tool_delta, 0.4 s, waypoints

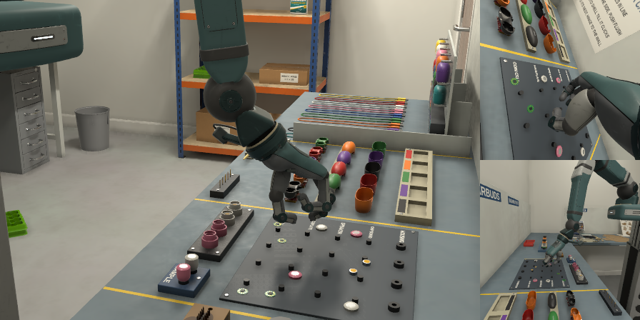R 102 383 825, 6 98 -20, 95 0 32, 10, tips 17 29 107, 18 64 108, 6 44 74. Camera 1227, 0 32 95, 100 -1 0

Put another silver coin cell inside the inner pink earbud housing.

R433557520502500509499t500499501i500500500m500500500
